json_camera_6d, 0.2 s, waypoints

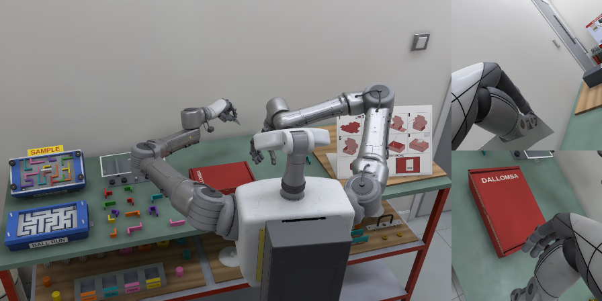R 152 40 1842, 25 91 34, -69 -8 72, 59, tips 12 13 134, 25 88 136, 6 89 135, -11 89 131. L 35 -145 2077, 52 34 79, -55 83 1, 0, tips 18 -46 132, 18 -56 134, 7 -49 68, -11 -46 60. Base. Camera 1274, 1 -82 -57
{"right": {"position": [0.152, 0.040, 1.842], "rotation": [-0.677, 0.412, -0.610, -0.693, -0.078, 0.716], "gripper": 0.059, "thumb": [0.012, 0.013, 0.134], "index": [0.025, 0.088, 0.136], "middle": [0.006, 0.089, 0.135], "ring": [-0.011, 0.089, 0.131]}, "left": {"position": [0.035, -0.145, 2.077], "rotation": [0.655, 0.436, -0.617, -0.550, 0.835, 0.005], "gripper": 0.000, "thumb": [0.018, -0.046, 0.132], "index": [0.018, -0.056, 0.134], "middle": [0.007, -0.049, 0.068], "ring": [-0.011, -0.046, 0.060]}, "base": [0.000, 0.000, 0.000]}

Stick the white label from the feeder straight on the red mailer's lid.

{"right": {"position": [0.152, 0.040, 1.842], "rotation": [-0.677, 0.410, -0.611, -0.693, -0.078, 0.716], "gripper": 0.059, "thumb": [0.012, 0.013, 0.134], "index": [0.025, 0.089, 0.136], "middle": [0.006, 0.089, 0.135], "ring": [-0.011, 0.089, 0.132]}, "left": {"position": [0.035, -0.145, 2.077], "rotation": [0.655, 0.436, -0.617, -0.551, 0.834, 0.005], "gripper": 0.000, "thumb": [0.018, -0.068, 0.121], "index": [0.024, -0.025, 0.115], "middle": [0.007, -0.049, 0.068], "ring": [-0.011, -0.046, 0.060]}, "base": [0.000, 0.000, 0.000]}
